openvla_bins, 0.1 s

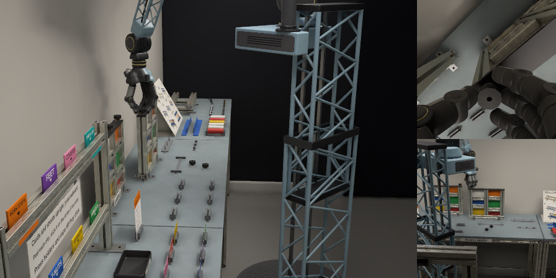R -292 -133 2251, 0 96 28, 74 -19 64, 25, tips 0 -22 175, 30 15 177, 0 26 179, -30 16 176. Base. Camera 1621, 1 -96 -28

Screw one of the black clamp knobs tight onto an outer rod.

128 128 129 128 159 137 17 128 127 128 128 128 128 128 131 129 128 128 128 128 128 128
